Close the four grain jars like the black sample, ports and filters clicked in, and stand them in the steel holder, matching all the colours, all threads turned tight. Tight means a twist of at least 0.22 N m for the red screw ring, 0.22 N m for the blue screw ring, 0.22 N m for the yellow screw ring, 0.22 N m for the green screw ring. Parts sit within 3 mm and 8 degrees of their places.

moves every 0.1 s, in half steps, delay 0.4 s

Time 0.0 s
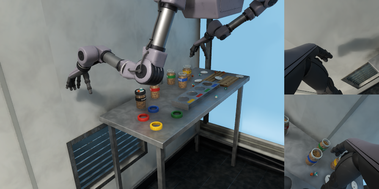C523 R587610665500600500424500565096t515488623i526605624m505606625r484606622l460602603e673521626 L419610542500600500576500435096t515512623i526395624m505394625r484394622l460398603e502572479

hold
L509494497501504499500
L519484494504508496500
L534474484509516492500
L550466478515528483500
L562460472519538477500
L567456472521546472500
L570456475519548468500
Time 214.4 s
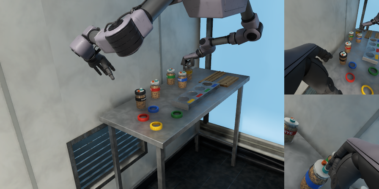C523 R565635675471595505411471534000t521544580i521549625m505543574r489540566l473537559e651564610 L458589533549587508516500401096t515512623i526395624m505394625r484394622l460398603e486531442

R489472500501498499500
R478468491500494500500i500501500
R456476470500488500500
R431484453500482500500
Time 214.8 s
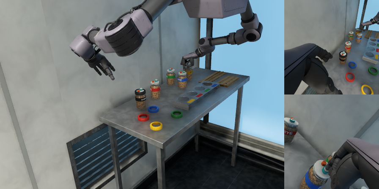C523 R565634675472596504410473534000t521544580i520547624m505543574r489540566l473537559e651564611 L458589532549587508516500401096t515512623i526395624m505394625r484394622l460398603e486531442

R410494436500476500500
R402500430500470500500
R400506429500468500500
R402508430500468500500
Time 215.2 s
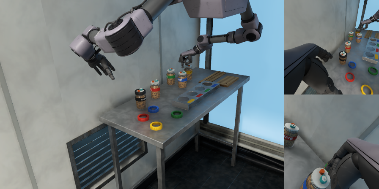C523 R558628671473596502408473529000t521544580i520545624m505543574r489540566l473537559e647567608 L459589533549587508516500401096t515512623i526395624m505394625r484394622l460398603e486531442

R400508429500470500500
R403508432499472501500
R418508442499476501500
R434508453500482500500
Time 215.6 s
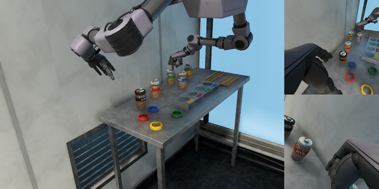C523 R538628657473596497404473509000t521544580i520545624m505543574r489540566l473537559e626576600 L458589532549587507516500401096t515512623i526395624m505394625r484394622l460398603e486531442

R450506464500488500500
R467506473499492499500
R483502488
R495502494
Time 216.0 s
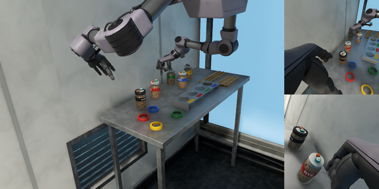C523 R519630643473596491404473490000t521544580i520545624m505543574r489540566l473537559e606579593 L458589532549587507516500401096t515512623i526395624m505394625r484394622l460398603e486531442

hold
hold
hold
R503506500
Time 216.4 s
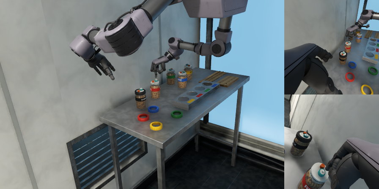C523 R512631638475596490405473486000t521544580i520545624m505543574r489540566l473537559e601579591 L458589532549587508516500401096t515512623i526395624m505394625r484394622l460398603e486531442

R507514499
R509518497
R507516496
R506514495
R507516493
